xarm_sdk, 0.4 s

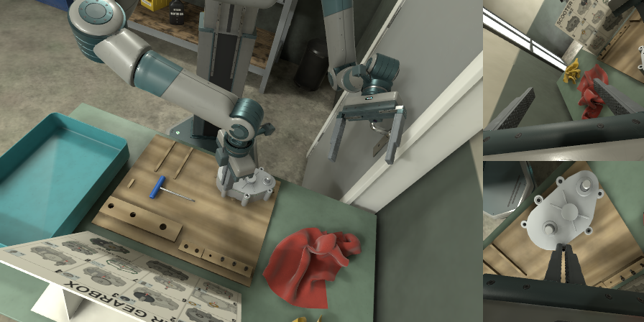R 622 -4 76, 0 0 -100, 93 36 0, 8. L 643 289 268, 88 -32 -36, -48 -55 -68, 128. Base. Camera 1041 -102 757, -58 17 -79, 4 98 18
right.set_servo_cartesian([622.3, -4.2, 76.0, -179.8, 0.1, 111.3])
right.set_gripper_position(50)
left.set_servo_cartesian([643.1, 288.7, 267.8, -117.9, -39.5, -91.3])
left.set_gripper_position(850)
base.move(0.0, 0.0, 0.0)

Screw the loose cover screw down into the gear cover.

right.set_servo_cartesian([621.9, -5.0, 76.0, -180.3, 0.2, 51.6])
right.set_gripper_position(0)
left.set_servo_cartesian([643.0, 288.8, 267.9, -118.0, -39.5, -91.2])
base.move(0.2, 0.0, 0.0)
